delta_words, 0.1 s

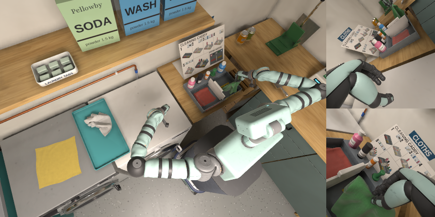R 572 1050 673, -1 100 2, -69 -2 72, 0, tips 12 30 105, 18 41 105, 4 42 106. L 61 1073 424, 4 100 8, -48 9 -87, 30, tips 13 -18 104, 18 -60 105, 3 -61 105. Base. Camera 1234, 4 92 39, 100 -4 0

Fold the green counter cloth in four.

R down 13 ccw 3 open 1t501512496i499493497m500496498 L right 0 open 1t500499500i499499500m500500500 B500500500
